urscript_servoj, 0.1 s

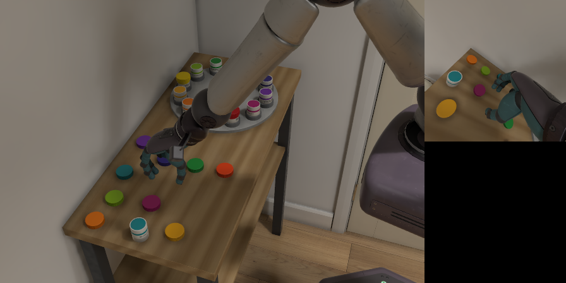R joints -44 45 -19 105 9 -3 14, 540 239 88, 0 0 -100, 98 18 0, 48, tips 15 15 124, 24 78 125, 6 79 125, -10 40 66, -21 39 60. Torso joints 703. Base. Camera 11 785 848, 44 -60 -66, -83 -56 -4
servoj([-0.7644, 0.7800, -0.3331, 1.8411, 0.1559, -0.0560, 0.2521])
rq_move(126)
set_thumb([0.015, 0.015, 0.124])
set_index([0.024, 0.078, 0.125])
set_middle([0.006, 0.079, 0.125])
set_ring([-0.010, 0.040, 0.066])
set_little([-0.021, 0.039, 0.060])
set_torso([0.703])
set_base([0.000, 0.000, 0.0000])

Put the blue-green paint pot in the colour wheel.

servoj([-0.9863, 0.8724, -0.4718, 1.7197, 0.2618, 0.0506, 0.3374])
rq_move(127)
set_little([-0.021, 0.039, 0.059])
set_base([0.000, 0.000, 0.0001])
